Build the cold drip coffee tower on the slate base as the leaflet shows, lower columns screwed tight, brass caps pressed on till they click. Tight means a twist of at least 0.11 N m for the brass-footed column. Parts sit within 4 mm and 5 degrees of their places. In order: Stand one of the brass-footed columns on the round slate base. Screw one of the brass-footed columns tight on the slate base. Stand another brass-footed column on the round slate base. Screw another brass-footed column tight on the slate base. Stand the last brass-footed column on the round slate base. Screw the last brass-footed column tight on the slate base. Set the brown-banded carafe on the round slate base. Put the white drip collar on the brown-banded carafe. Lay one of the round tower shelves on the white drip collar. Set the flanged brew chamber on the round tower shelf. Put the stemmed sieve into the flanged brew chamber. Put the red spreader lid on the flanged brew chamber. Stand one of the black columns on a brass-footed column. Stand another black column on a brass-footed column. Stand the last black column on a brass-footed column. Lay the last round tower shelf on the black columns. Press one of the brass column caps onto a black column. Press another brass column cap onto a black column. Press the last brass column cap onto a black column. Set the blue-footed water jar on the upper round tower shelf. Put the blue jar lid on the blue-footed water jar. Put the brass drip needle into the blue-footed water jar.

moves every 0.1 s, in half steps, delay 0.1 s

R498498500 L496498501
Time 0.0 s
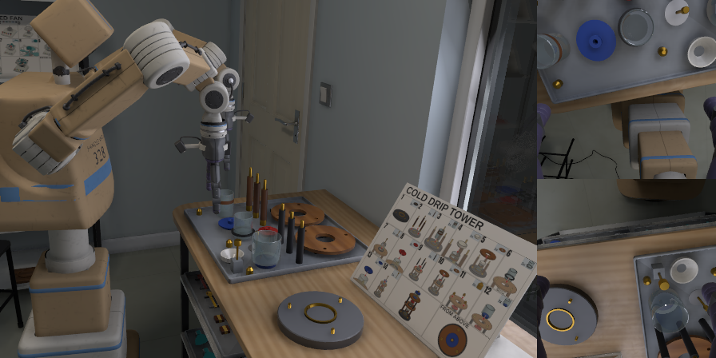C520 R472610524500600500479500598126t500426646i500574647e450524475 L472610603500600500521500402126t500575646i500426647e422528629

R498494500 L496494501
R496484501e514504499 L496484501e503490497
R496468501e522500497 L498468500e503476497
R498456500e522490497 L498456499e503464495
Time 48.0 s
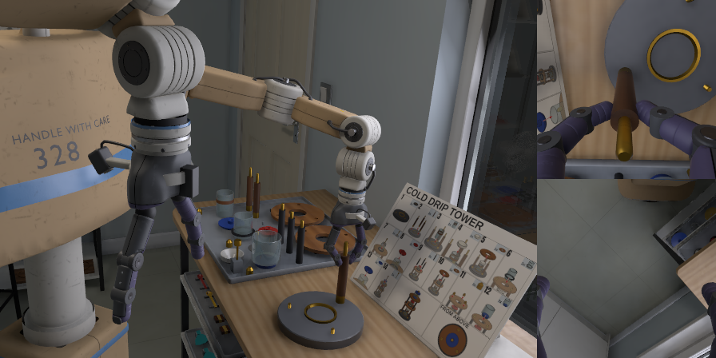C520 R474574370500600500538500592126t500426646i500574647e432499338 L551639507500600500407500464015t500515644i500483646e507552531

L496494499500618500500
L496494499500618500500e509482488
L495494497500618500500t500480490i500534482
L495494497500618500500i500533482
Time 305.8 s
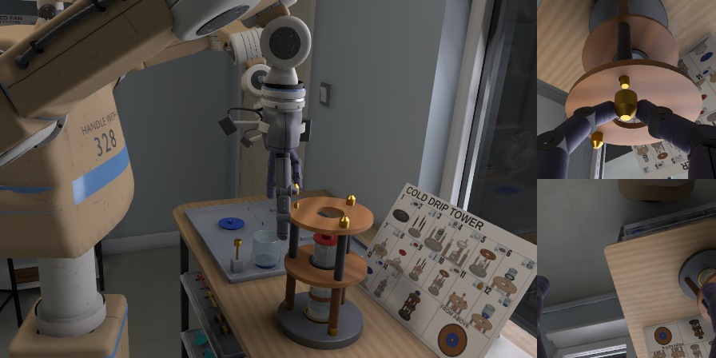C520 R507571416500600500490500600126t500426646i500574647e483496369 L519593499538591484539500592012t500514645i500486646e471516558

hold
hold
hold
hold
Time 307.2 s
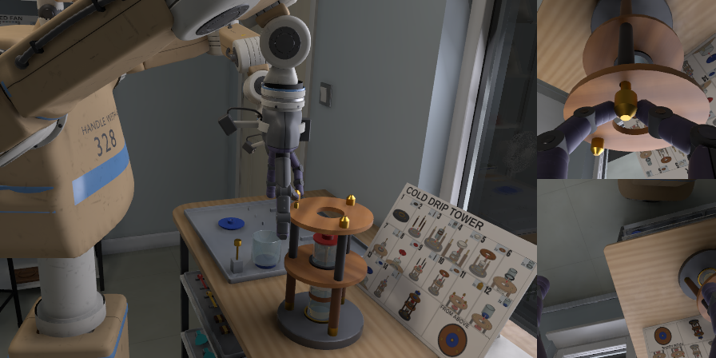C520 R507571416500600500490500600126t500426646i500574647e483496369 L520596499537591482540502592012t500514645i500486646e471518558

L498508500
L496508501
L496508499
L496508499498500500500
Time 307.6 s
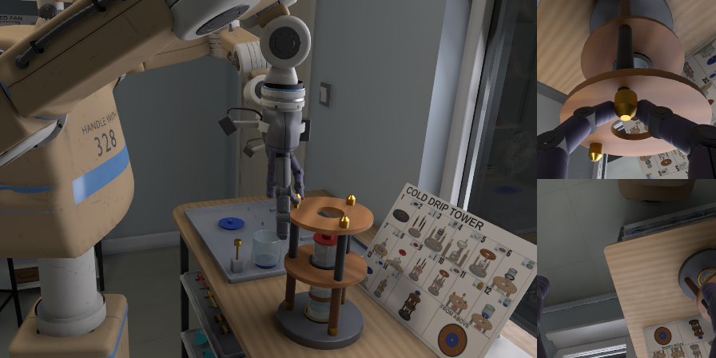C520 R507571416500600500490500600126t500426646i500574647e483496369 L520598499538591482539502592012t500514645i500486646e472519558

L498510499
L498508500
L498508500
L496510501
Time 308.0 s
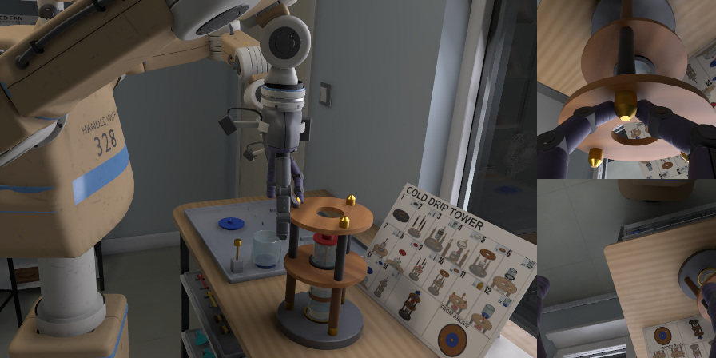C520 R507571416500600500490500600126t500426646i500574647e483496369 L520600499537591481539503592012t500514645i500486646e472521559

L496514501
L496516501
L494520501
L494524501
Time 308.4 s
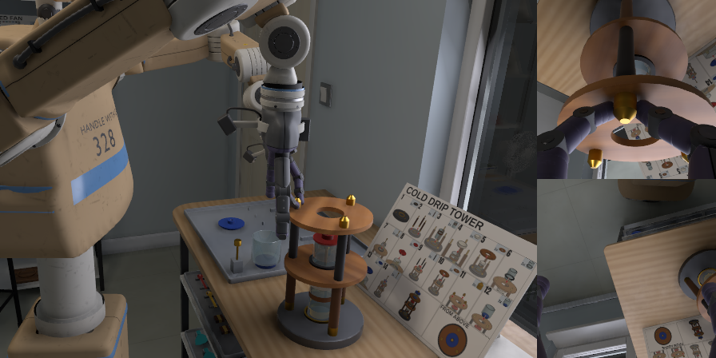C520 R506571416500600500490500600126t500426646i500574647e483496369 L521601499538590481539502592012t500513644i500485646e472522559

L498498500500500502500
L496498501
L498500500
hold
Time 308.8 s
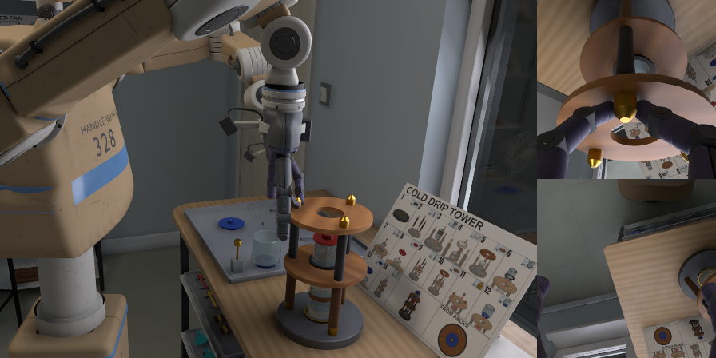C520 R507572416499600500490500600126t500426646i500574647e483496369 L521601499538591481539503592012t500514644i500485646e472521559

hold
hold
hold
hold
hold
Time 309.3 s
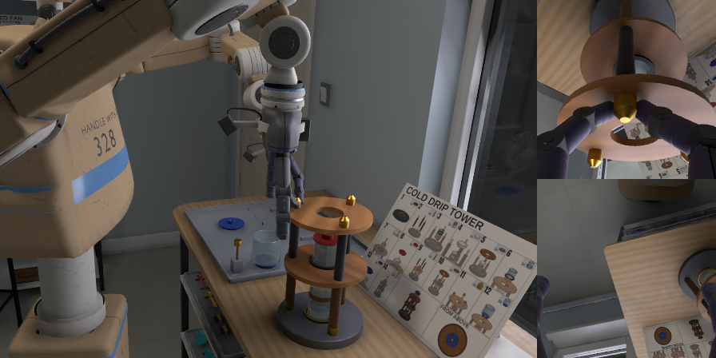C520 R507571416500600500490500600126t500426646i500574647e483496369 L521601499538591481539503592012t500514644i500485646e472521559

L498498500500500500500
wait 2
L496498499
L498496500
L498498500
